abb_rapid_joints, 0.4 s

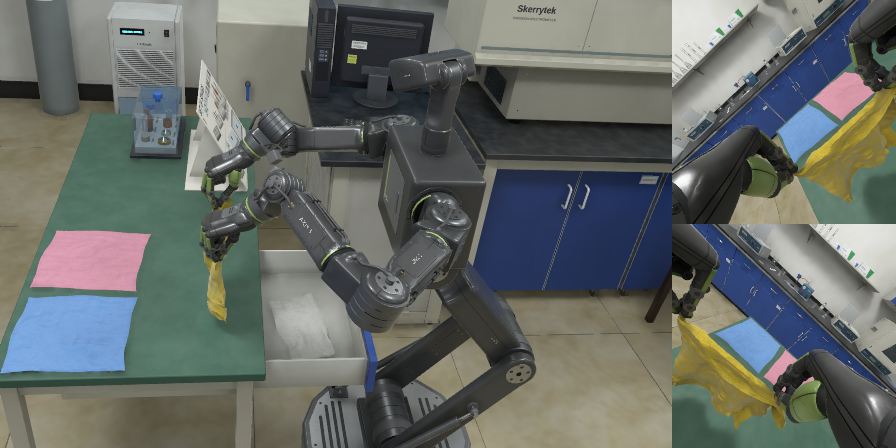R joints 79 14 -56 106 42 -105 59, 508 -1 1066, 13 2 -99, 98 15 13, 0, tips 17 46 122, 23 56 126, 5 49 122, -10 43 56, -22 42 51. L joints 98 57 -79 117 66 -76 54, 508 199 1065, 14 -2 -99, -98 14 -14, 0, tips 14 -41 124, 26 -46 124, 7 -47 126, -10 -43 56, -22 -42 51. Torso joints 380. Base. Camera 486 1371 1918, -15 -82 -55, -99 12 9
T_ROB_R: MoveAbsJ [78.8,14.4,-55.8,105.7,41.6,-105.4,58.5], vmax, fine, tool0;
T_ROB_R: g_MoveTo 0.0;
T_ROB_R: Set_thumb [17.4,46.0,121.7];
T_ROB_R: Set_index [23.5,55.5,125.8];
T_ROB_R: Set_middle [4.9,49.2,122.2];
T_ROB_R: Set_ring [-9.7,42.9,55.8];
T_ROB_R: Set_little [-21.7,42.0,51.2];
T_ROB_L: MoveAbsJ [98.1,56.6,-78.6,116.9,66.1,-76.4,54.0], vmax, fine, tool0;
T_ROB_L: g_MoveTo 0.0;
T_ROB_L: Set_thumb [13.6,-41.4,124.1];
T_ROB_L: Set_index [25.8,-46.3,124.4];
T_ROB_L: Set_middle [6.7,-47.0,125.5];
T_ROB_L: Set_ring [-10.0,-43.2,55.9];
T_ROB_L: Set_little [-21.9,-41.7,50.7];
Set_torso [380.2];
Set_base [0.0,0.0,0.0];

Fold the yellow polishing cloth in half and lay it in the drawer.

T_ROB_R: Set_thumb [18.4,64.2,112.0];
T_ROB_R: Set_index [20.3,40.3,119.4];
T_ROB_R: Set_middle [5.0,42.6,118.4];
T_ROB_R: Set_ring [-9.9,42.4,56.0];
T_ROB_R: Set_little [-21.4,42.0,51.3];
T_ROB_L: MoveAbsJ [98.1,56.6,-78.6,116.9,66.1,-76.4,53.9], vmax, fine, tool0;
T_ROB_L: Set_thumb [18.5,-70.0,110.0];
T_ROB_L: Set_index [18.3,-33.4,117.9];
T_ROB_L: Set_middle [3.9,-33.0,116.8];
T_ROB_L: Set_ring [-9.9,-42.7,55.9];
T_ROB_L: Set_little [-21.6,-41.6,50.7];
Set_base [-0.2,0.0,0.0];
